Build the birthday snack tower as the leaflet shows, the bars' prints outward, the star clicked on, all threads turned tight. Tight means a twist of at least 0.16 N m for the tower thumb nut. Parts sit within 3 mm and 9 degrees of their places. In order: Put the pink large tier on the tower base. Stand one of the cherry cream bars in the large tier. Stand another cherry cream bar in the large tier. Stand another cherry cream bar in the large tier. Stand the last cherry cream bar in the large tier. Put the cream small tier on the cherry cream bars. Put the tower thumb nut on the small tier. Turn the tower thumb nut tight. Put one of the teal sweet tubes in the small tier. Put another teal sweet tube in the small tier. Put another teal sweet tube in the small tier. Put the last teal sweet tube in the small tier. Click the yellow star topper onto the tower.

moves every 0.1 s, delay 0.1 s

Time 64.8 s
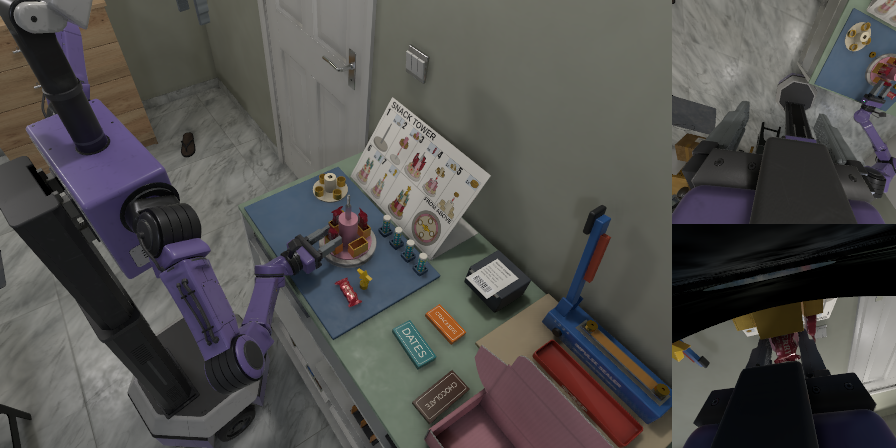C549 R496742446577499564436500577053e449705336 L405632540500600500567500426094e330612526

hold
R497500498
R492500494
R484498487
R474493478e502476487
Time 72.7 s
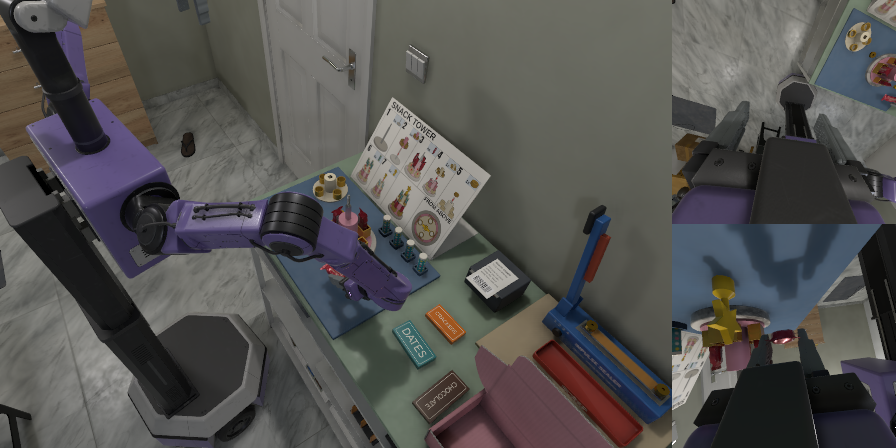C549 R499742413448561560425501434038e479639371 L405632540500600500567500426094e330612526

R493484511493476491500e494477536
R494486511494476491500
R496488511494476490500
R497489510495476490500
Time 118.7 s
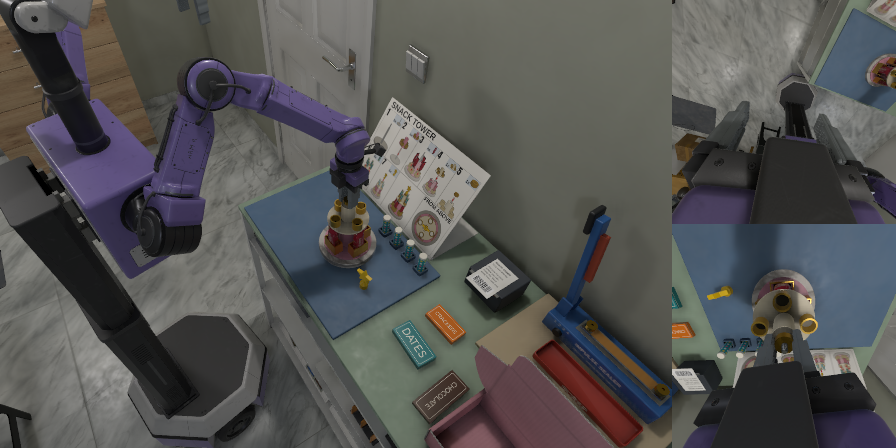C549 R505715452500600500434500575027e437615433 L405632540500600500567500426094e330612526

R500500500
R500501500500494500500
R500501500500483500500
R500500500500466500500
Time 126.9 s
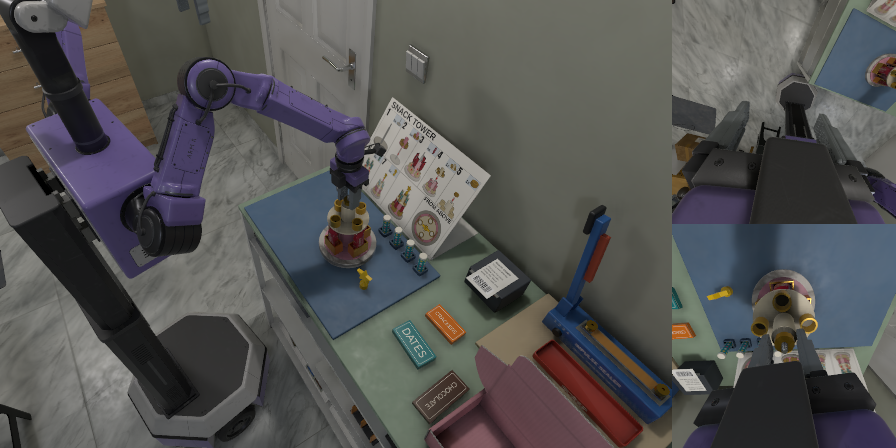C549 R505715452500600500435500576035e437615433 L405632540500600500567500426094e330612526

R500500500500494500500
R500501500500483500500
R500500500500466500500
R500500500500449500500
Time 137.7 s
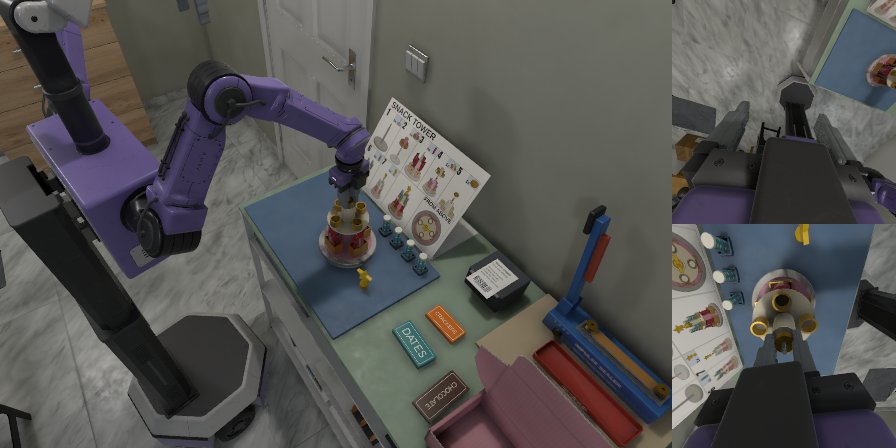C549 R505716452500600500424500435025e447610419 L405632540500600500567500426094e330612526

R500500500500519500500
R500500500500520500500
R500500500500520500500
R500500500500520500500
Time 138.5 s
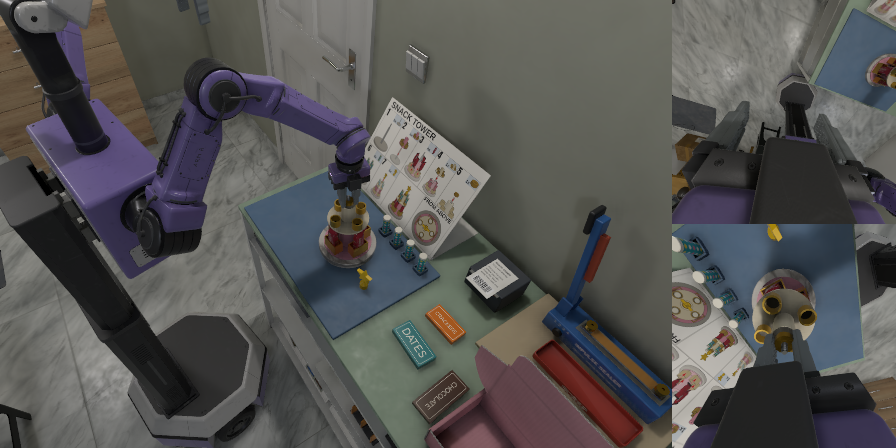C549 R505716452500600500405500469025e444611423 L405632540500600500567500426094e330612526

R500500500500521500500
R500500500500521500500
R500500500500520500500
R500500500500520500500
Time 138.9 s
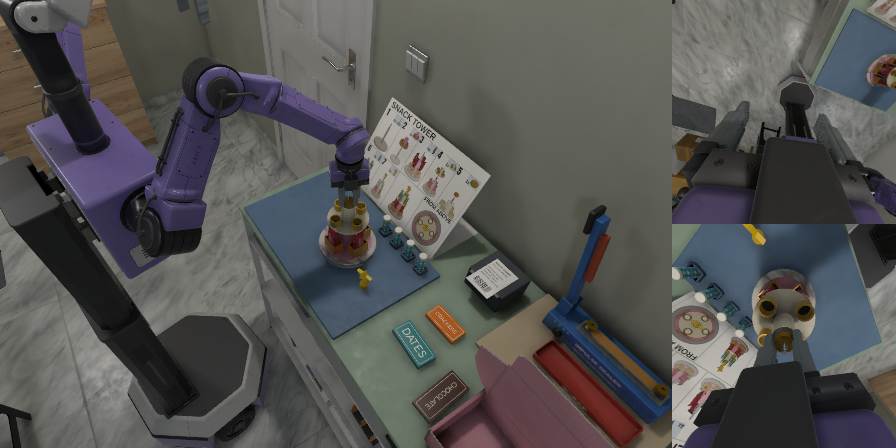C549 R505716452500600500400500491025e442612425 L405632540500600500567500426094e330612526

R500500500500520500500
R500500500500520500500
R500500500500520500500
R500500500500520500500
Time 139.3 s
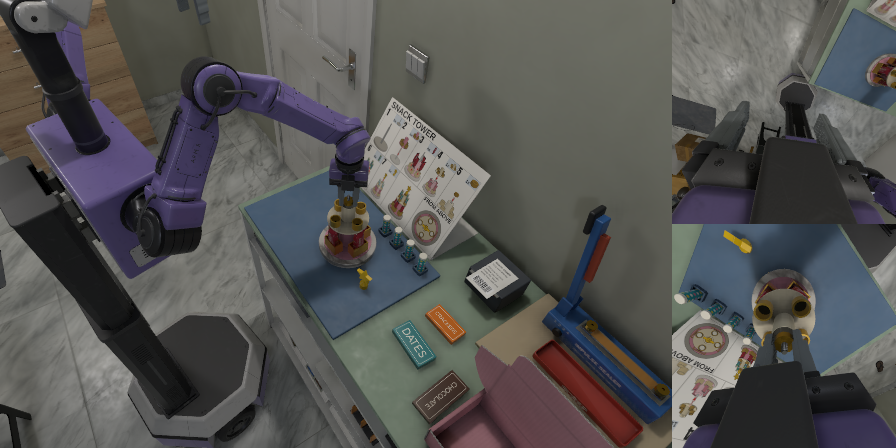C549 R505716452500600500401500513025e441612428 L405632540500600500567500426094e330612526

R500500500500520500500
R500500500500520500500
R500500500500521500500
R500500500500521500500
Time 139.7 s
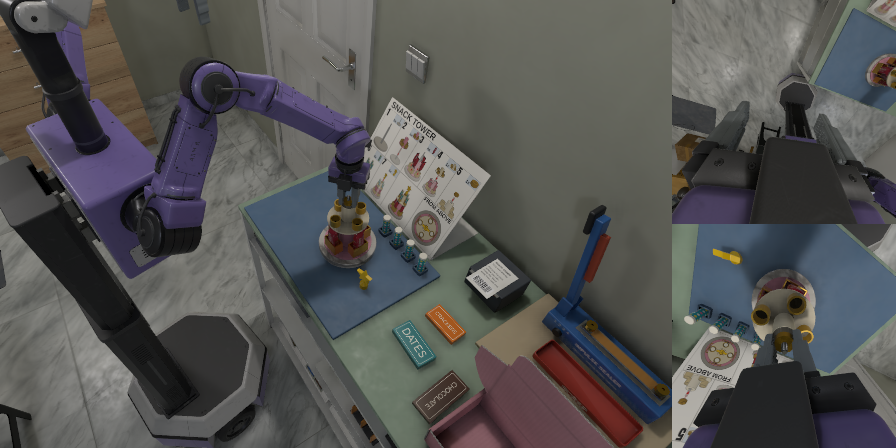C549 R505716452500600500406500534025e440613430 L405632540500600500567500426094e330612526

R500500500500520500500
R499500500500520500500
R499500500500520500500
R499500500500518500500
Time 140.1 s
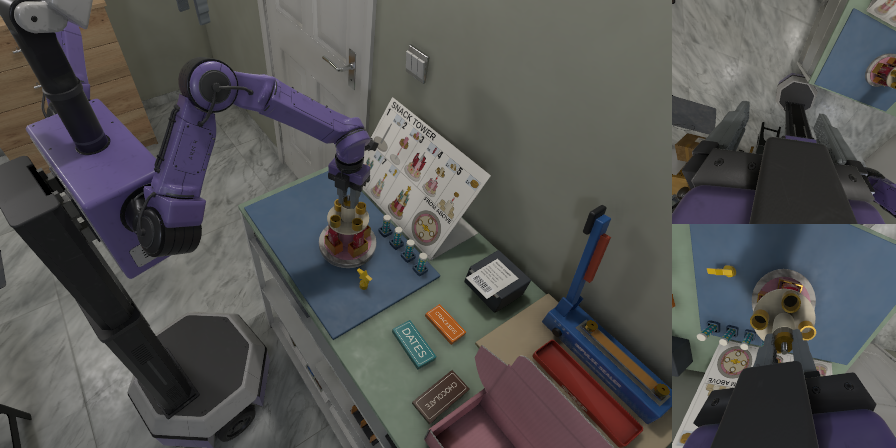C549 R505716452500600500415500553025e438614432 L405632540500600500567500426094e330612526

hold
hold
R499500500500497500500
hold
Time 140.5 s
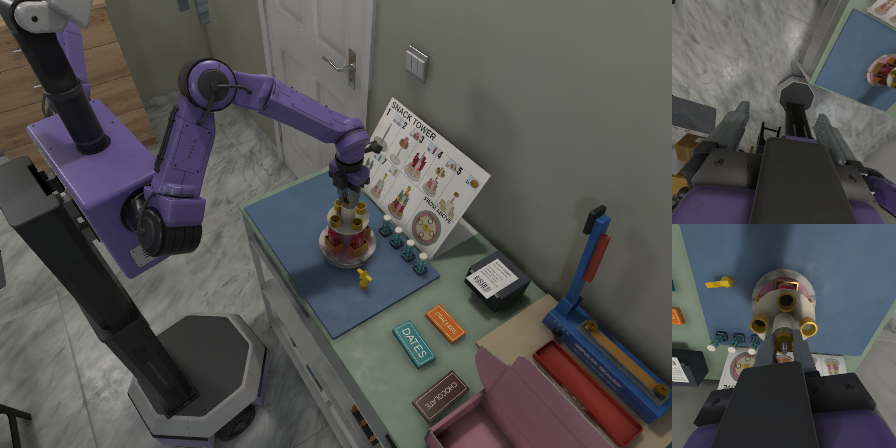C549 R505716452500600500424500565025e438615433 L405632540500600500567500426094e330612526

hold
hold
hold
R500500500500501500500
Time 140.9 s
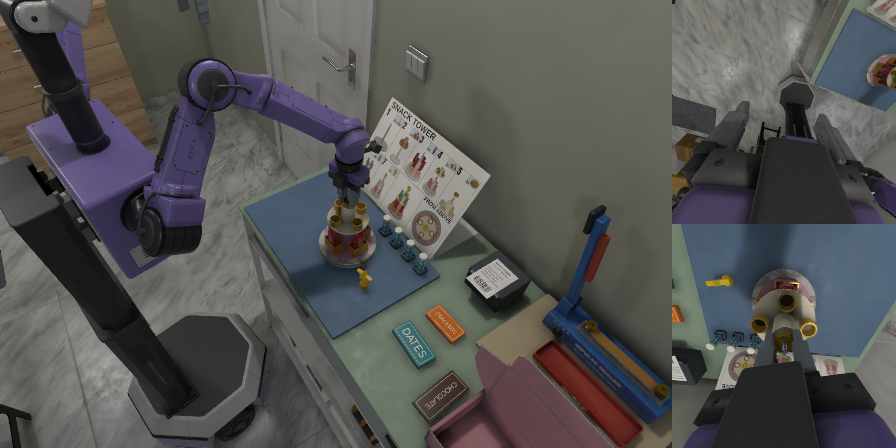C549 R505716452500600500422500563025e438614433 L405632540500600500567500426094e330612526

R500500500500503500500
R500500500500504500500
hold
hold
hold
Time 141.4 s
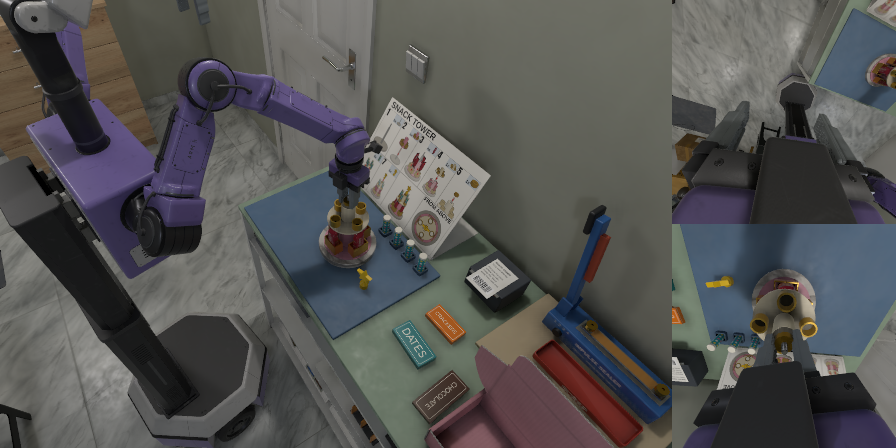C549 R505716452500600500424500565025e438615433 L405632540500600500567500426094e330612526

hold
R499500500500501500525
hold
hold
R500499500
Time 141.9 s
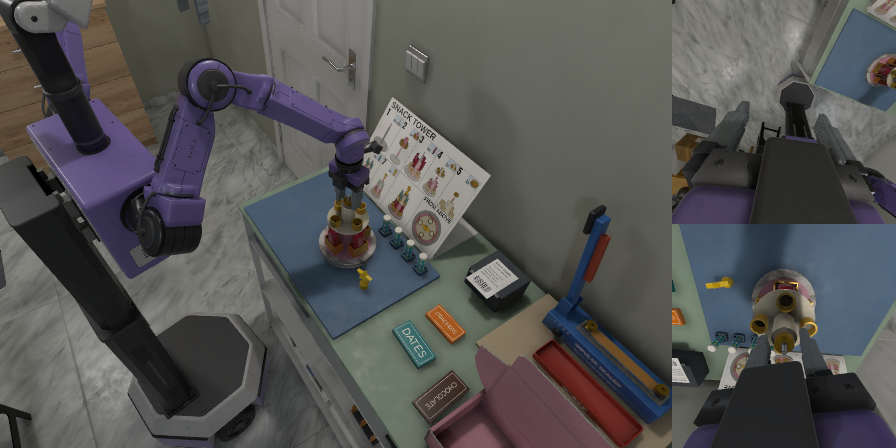C549 R505716452500600500424500565043e438615433 L405632540500600500567500426094e330612526

R500495500
R500488500
R503477499500498500500
R506466497500496500500
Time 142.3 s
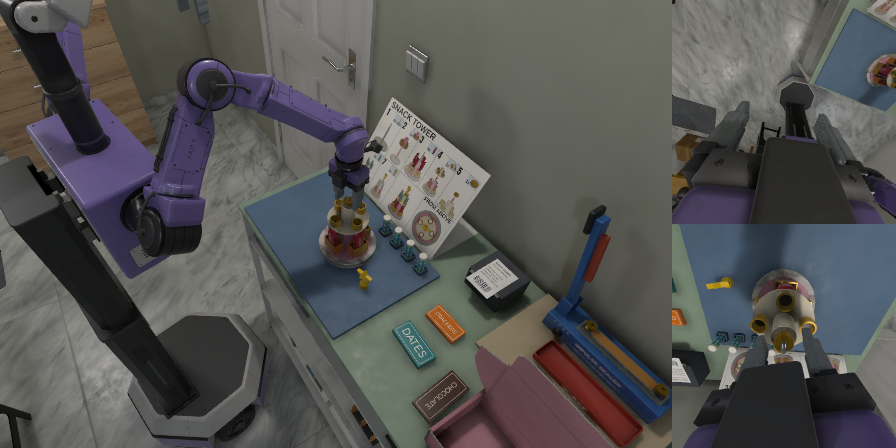C549 R505715452500600500425500566050e437614433 L405632540500600500567500426094e330612526

R516463493500491500497
R528468488500485500500
R542482482500480501500
R553498477500477501500
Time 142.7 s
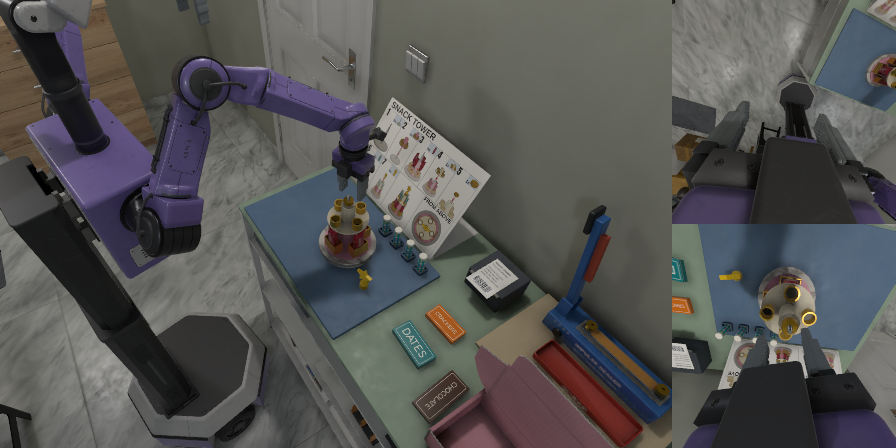C549 R509704451501600500420500559047e437611429 L405632540500600500567500426094e330612526

R559513475500477500497
R560524474500478500500
R558533475500479499500
R555539476500480499500
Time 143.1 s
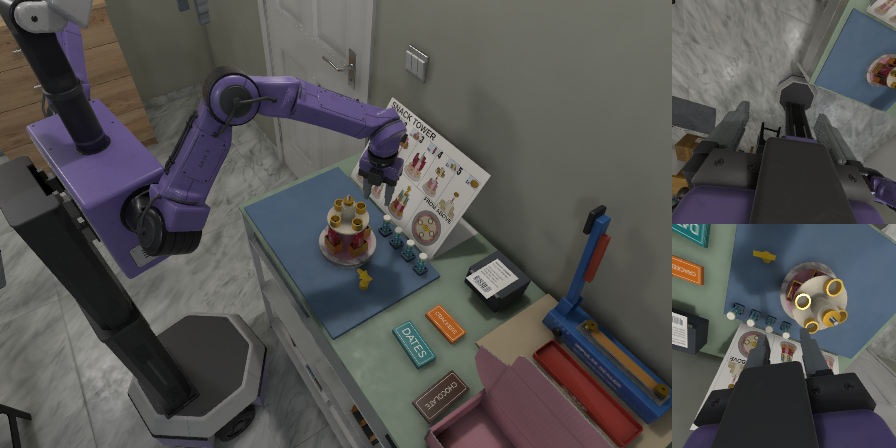C549 R526706444499600500408499538044e452616423 L405632540500600500567500426094e330612526

R553545477500481499500
R550549478500482499500
R547553480500482499497
R542557482500482499500
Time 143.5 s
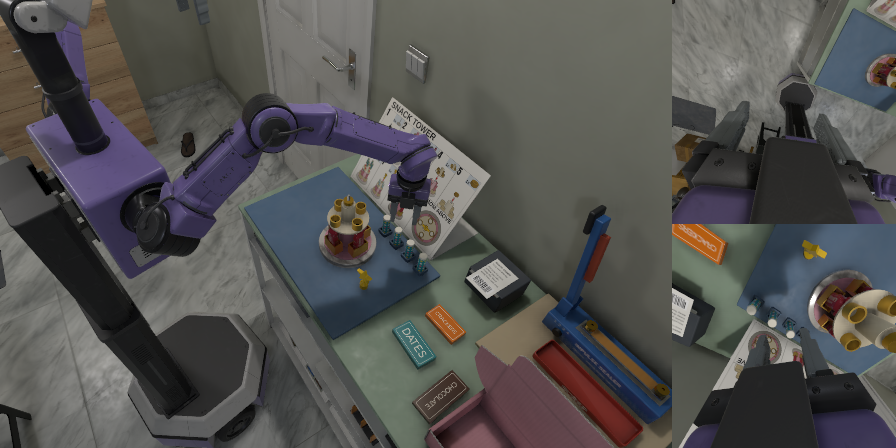C549 R543718436499600500402499518044e469629419 L405632540500600500567500426094e330612526

R535554485501483499500
R526547488501486499500
R517536492501490499500
R510524496500494499500
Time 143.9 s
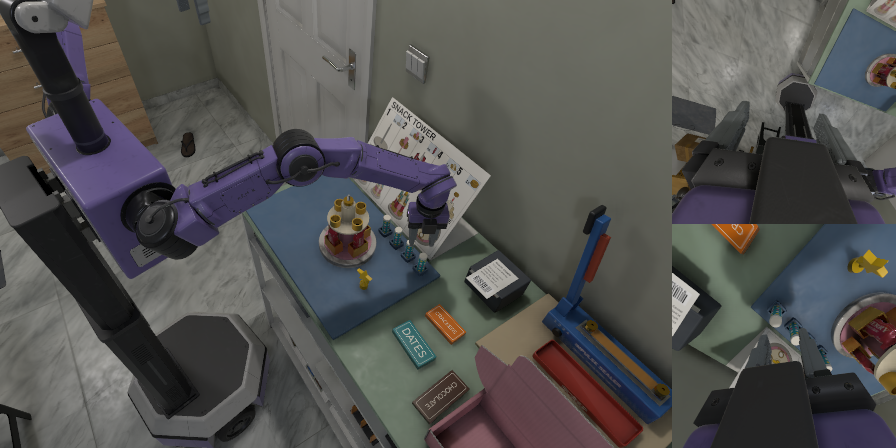C549 R554735431499600500400499499041e480646415 L405632540500600500567500426094e330612526

R505515499
R502508500500498499500
R500506501
R500504501
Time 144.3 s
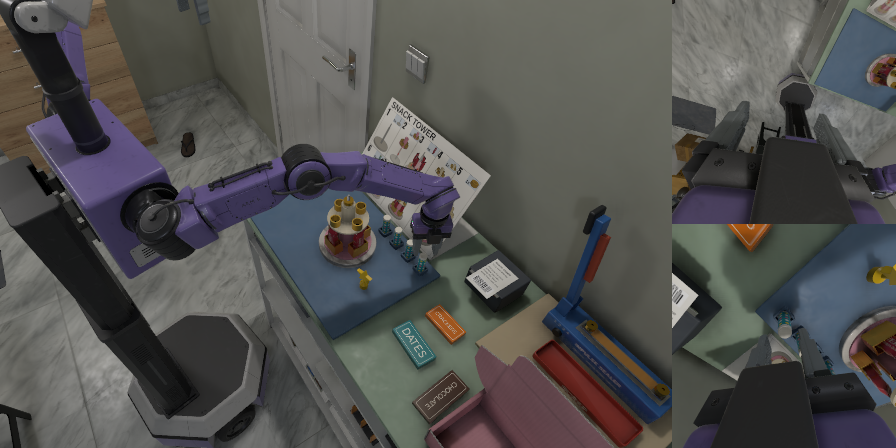C549 R557741430499600500400499494041e482653414 L405632540500600500567500426094e330612526

hold
hold
R500501500
hold
hold
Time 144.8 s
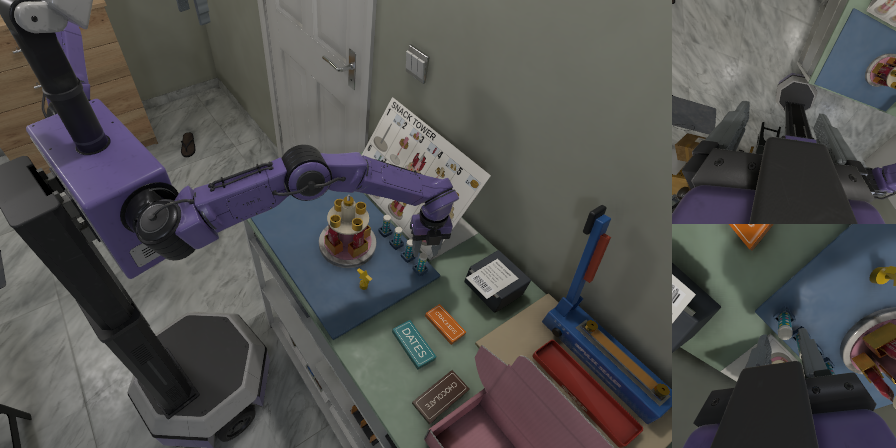C549 R557742430500600500400500493041e482653414 L405632540500600500567500426094e330612526

R499505499500501500500
R499510498
R499516498500502500500
R499520498
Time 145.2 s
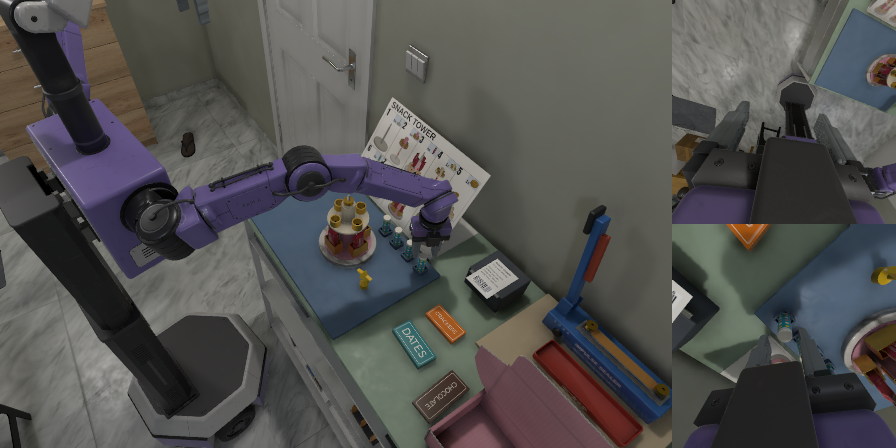C549 R557744430500600500400500494041e482654414 L405632540500600500567500426094e330612526

R499520498
R500517499
R500511499
R500505500
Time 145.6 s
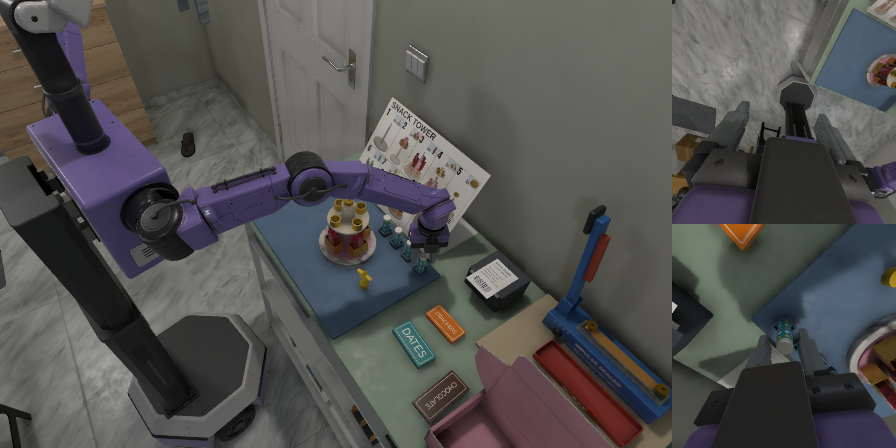C549 R557750429500600500400500495041e483658414 L405632540500600500567500426094e330612526

hold
hold
R499500500500500500460
R500500500
R500500500
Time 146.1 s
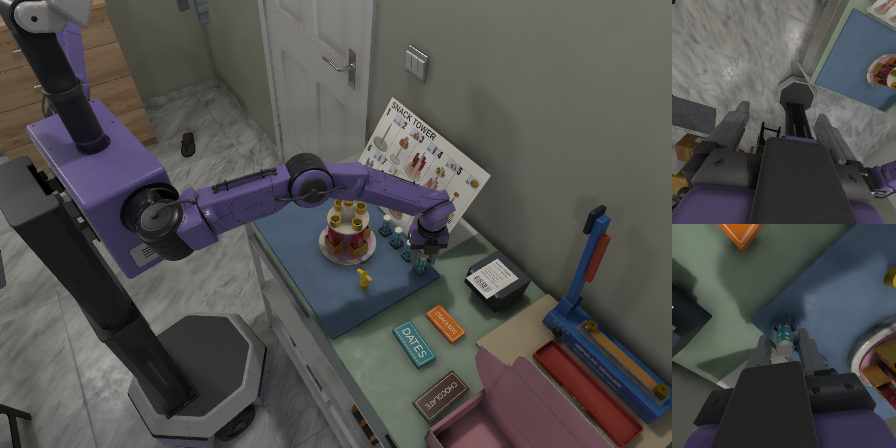C549 R557751429500600500400500495033e483659414 L405632540500600500567500426094e330612526

hold
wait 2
R500493500
R499483500
R495466502500498500500
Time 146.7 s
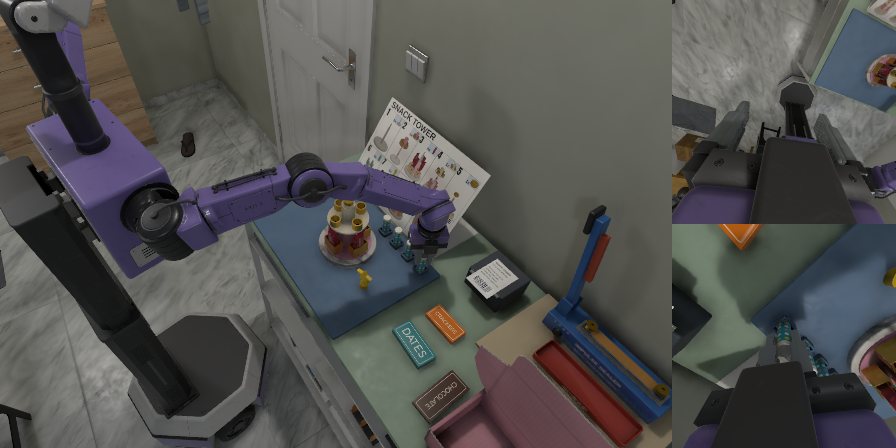C549 R557751429500600500400500495020e483658414 L405632540500600500567500426094e330612526

R489451503500495500500
R482440506500492500500
R475435507500489500500
R467436509500488500500
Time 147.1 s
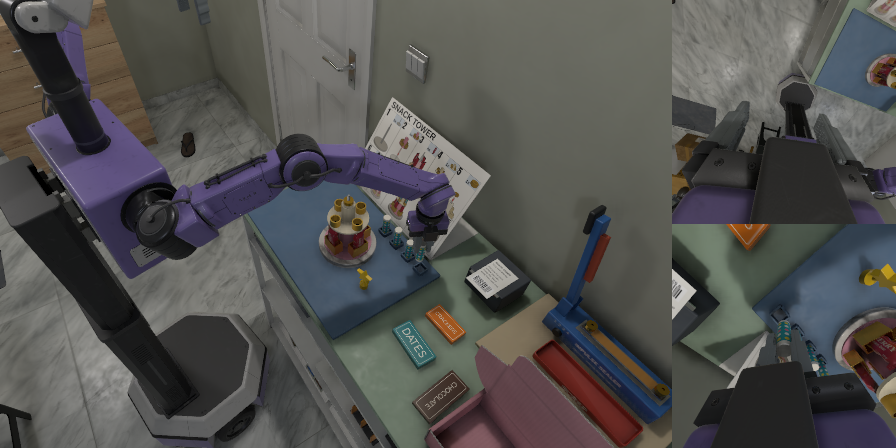C549 R554736431501600500401501490020e480647415 L405632540500600500567500426094e330612526

R460439511500486501500
R452446513499485501500
R446453516499484501500
R439463518499483501500
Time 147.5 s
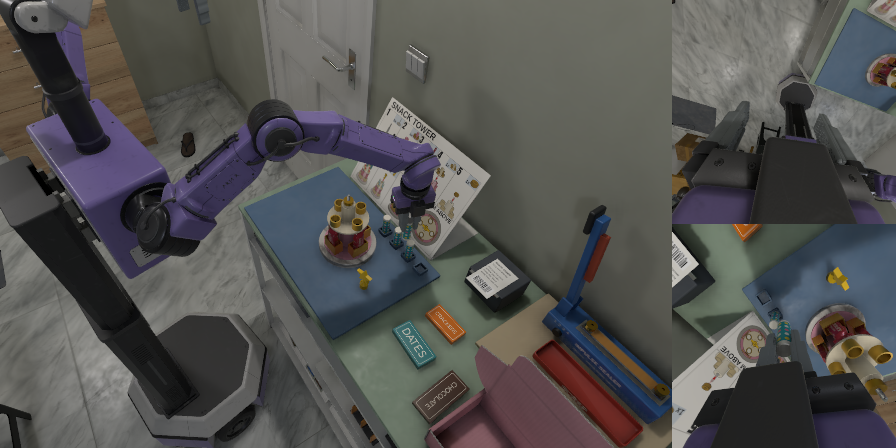C549 R541717434501600501403501475020e470627415 L405632540500600500567500426094e330612526

R435472519499481501500
R435485519500480501500
R440496517500479501500
R453503513500482501500
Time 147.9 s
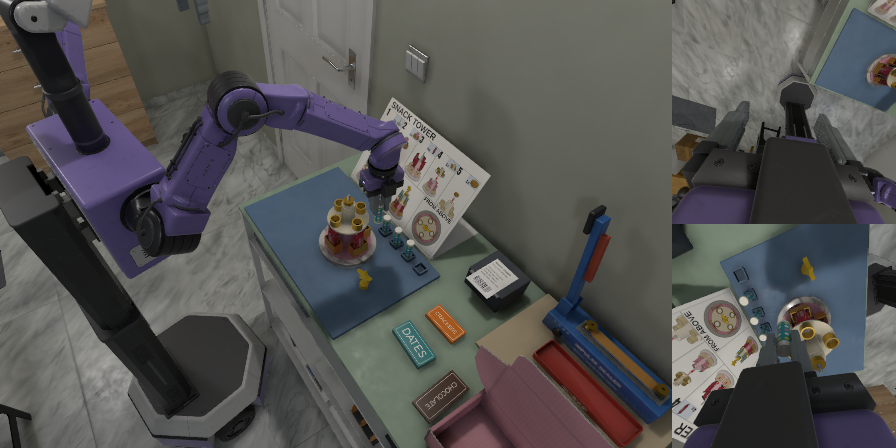C549 R522709440501600500410501457020e455613415 L405632540500600500567500426094e330612526

R468506509500487501500
R482507506500492501500
R492507503
R497506501
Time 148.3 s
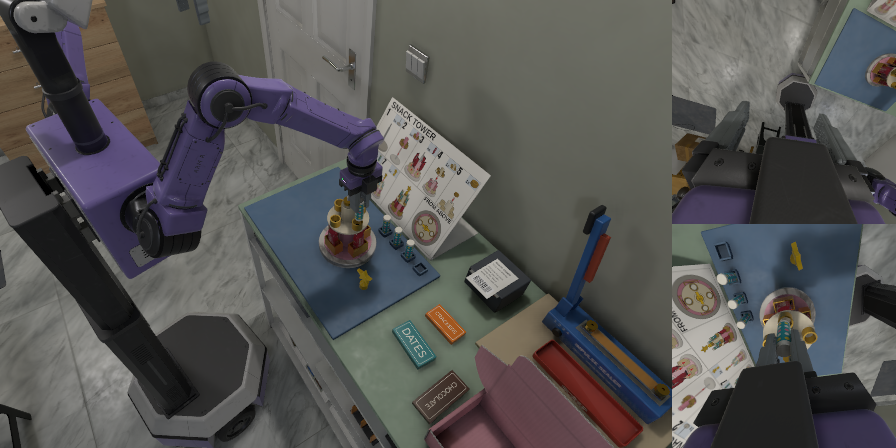C549 R512710443500600500417500444020e448609415 L405632540500600500567500426094e330612526

hold
R499503500
R500503500
R500502500
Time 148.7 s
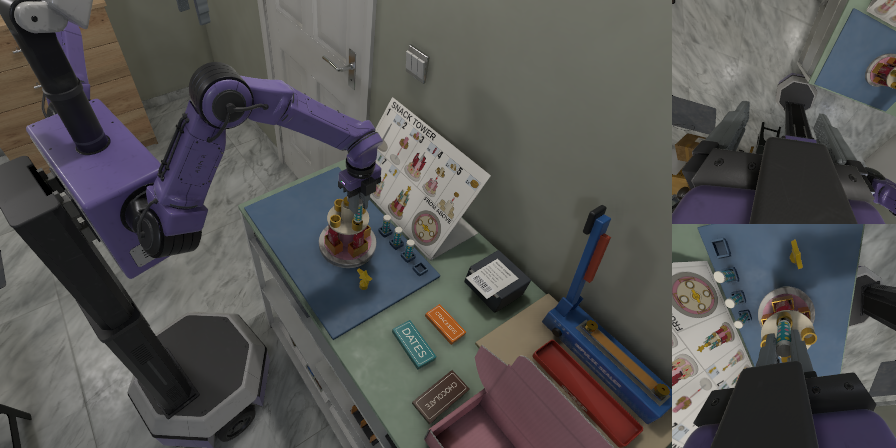C549 R511712443500600500417500444020e448609415 L405632540500600500567500426094e330612526

hold
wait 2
R499501500
R499503500
R499506500499500499500
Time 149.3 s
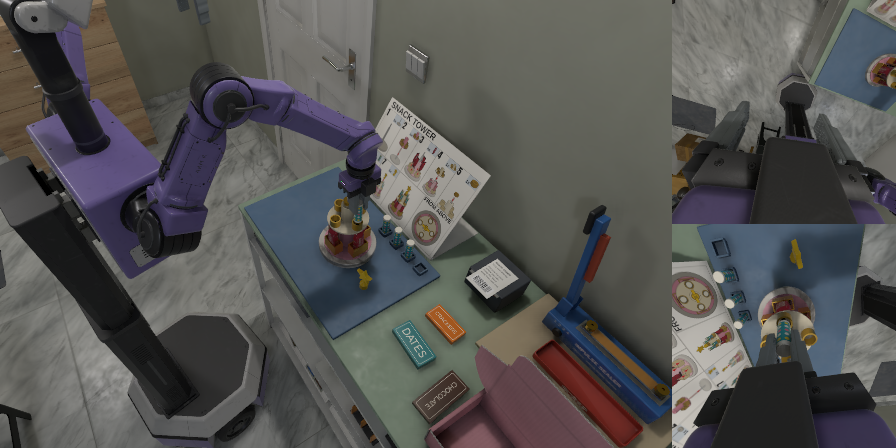C549 R511712443500600500417500444020e449609415 L405632540500600500567500426094e330612526

R499507500
R500508500
R500508500
R500508500
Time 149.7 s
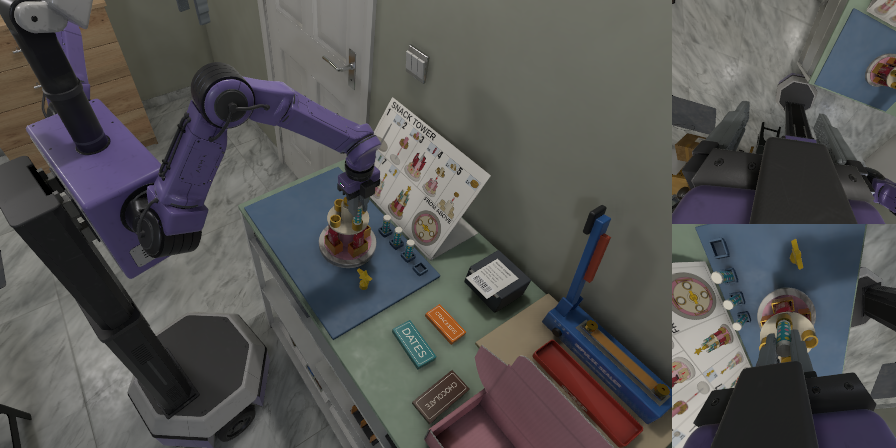C549 R511715444501600499417500444020e449610416 L405632540500600500567500426094e330612526

R500508500
R500507500
R500507500
R500507500
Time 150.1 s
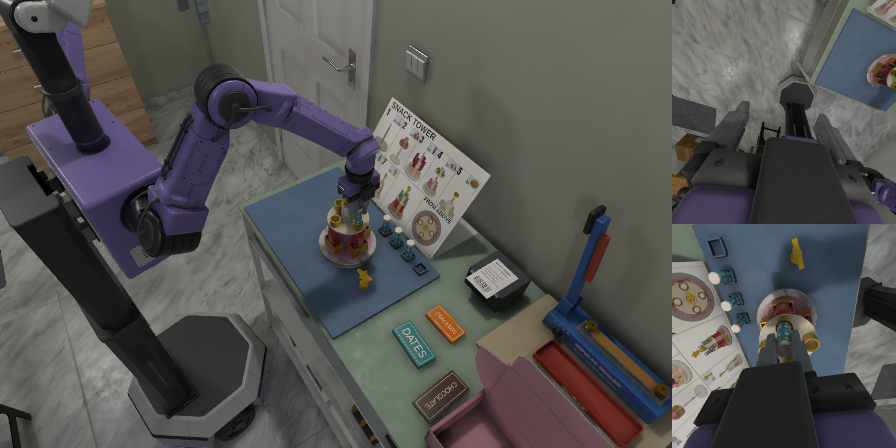C549 R511717444501600499417500444020e450611417 L405632540500600500567500426094e330612526

R500508500
R500507500
R500505500
hold
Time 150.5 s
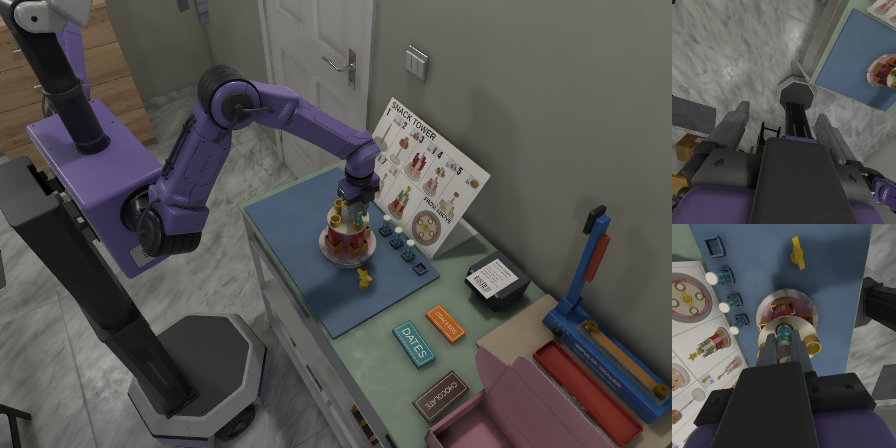C549 R511719444501600499417500444020e451612418 L405632540500600500567500426094e330612526

hold
hold
hold
R500500500
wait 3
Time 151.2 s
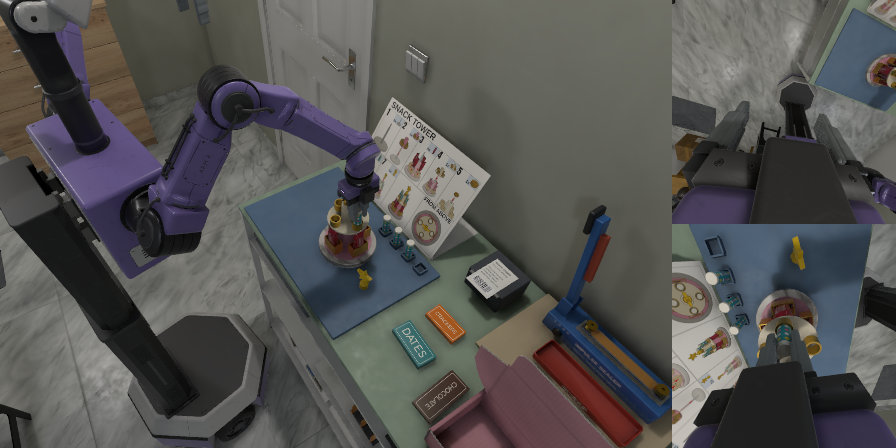C549 R511719444501600499417500444020e451612418 L405632540500600500567500426094e330612526

hold
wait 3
R500500500500500500522
hold
hold
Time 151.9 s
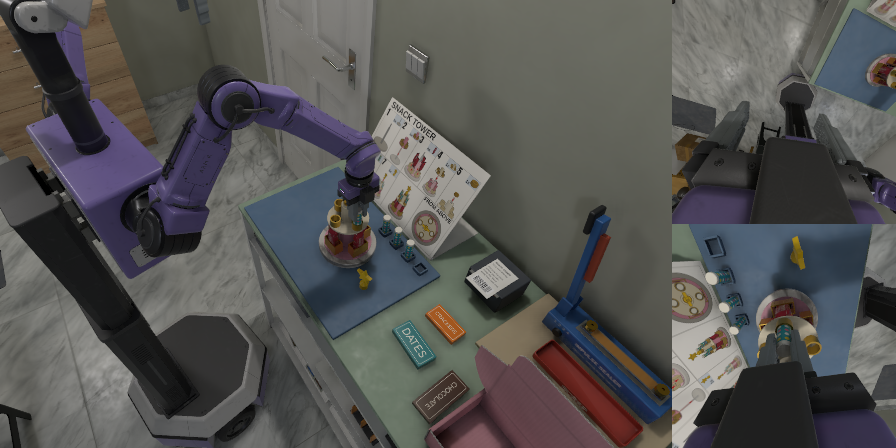C549 R511719444501600499417500444020e451612418 L405632540500600500567500426094e330612526

hold
R500499500
R500492500
R501484500500499500500
R509473499500495500500
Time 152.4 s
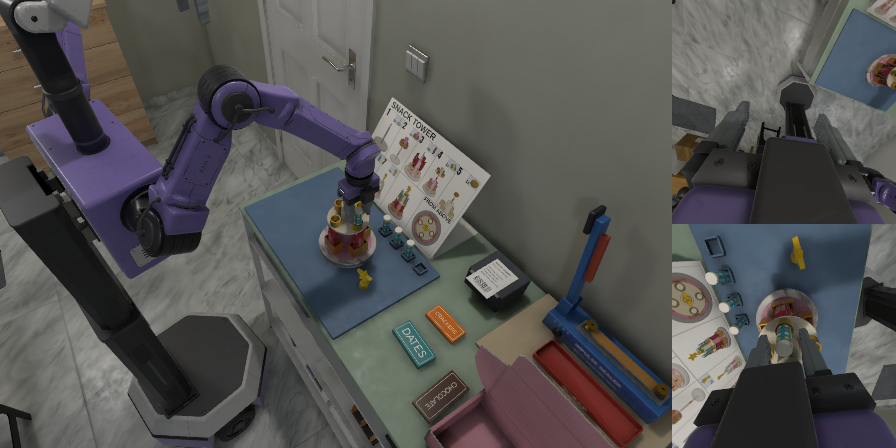C549 R511719444501600499417500444042e451612418 L405632540500600500567500426094e330612526

R520467498500490500500
R538473497500485501500
R554487496500480501500
R564508495500479501500
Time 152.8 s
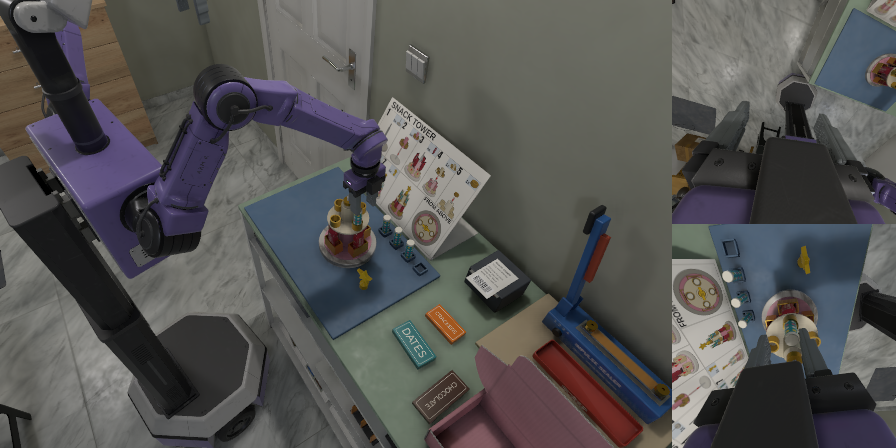C549 R516710443501600500422500437042e451611415 L404632540500600500567500426094e330612526

R566525495500479500500
R560541495500481499500
R552552495500483499500
R541561496500485499500
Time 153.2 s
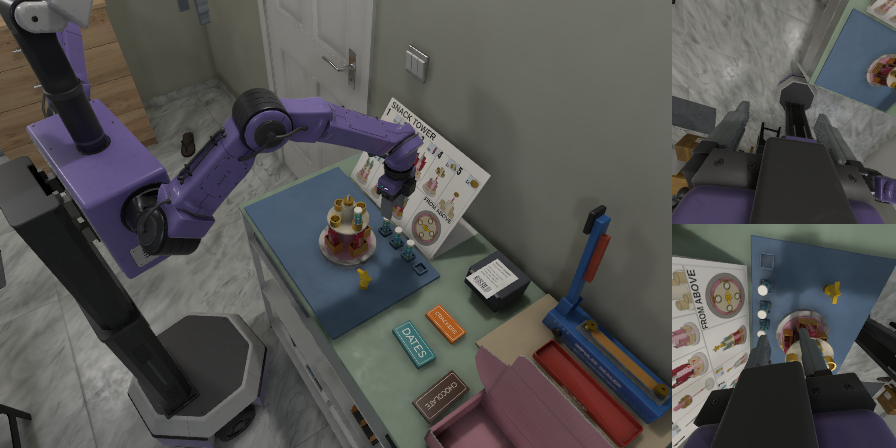C549 R536715442499600500438499421042e467623413 L405632540500600500567500426094e330612526

R532564497501487499500
R523557498501490499500
R515545498501493499500
R508530499
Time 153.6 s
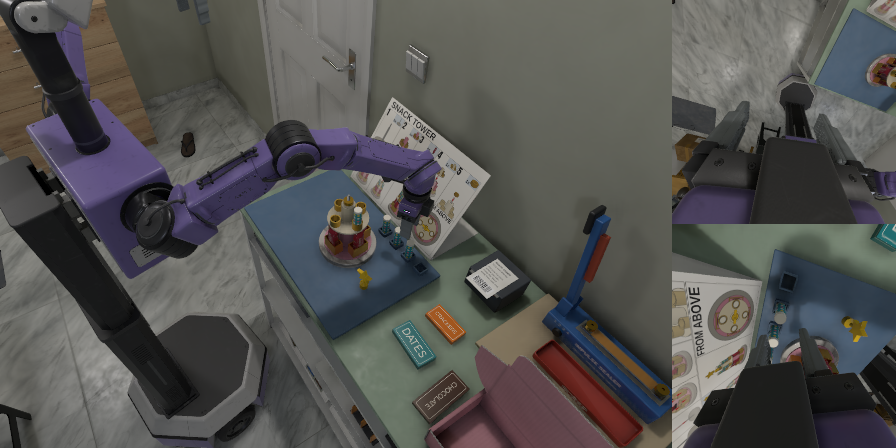C549 R547733441499600500451499413042e478640414 L405632540500600500567500426094e330612526

R503518500500498499500
R501510500
R500505501
R500504501
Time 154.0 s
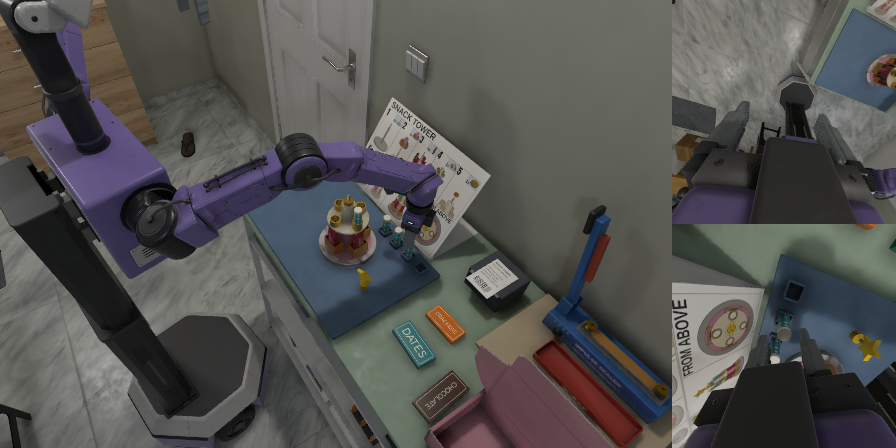C549 R549741441500600500454500411042e480647414 L405632540500600500567500426094e330612526

R500503501
R500503500
hold
hold
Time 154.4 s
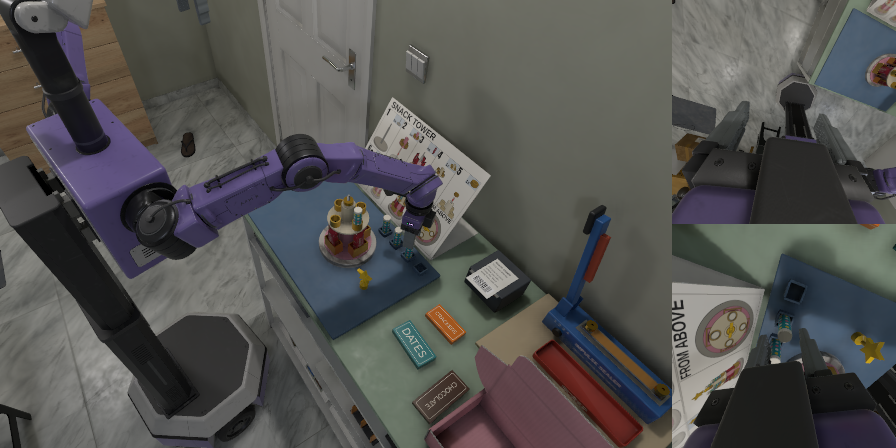C549 R549742441500600500454500411042e480647415 L405632540500600500567500426094e330612526

hold
R499504500
R499510500
R499516500
R500520500
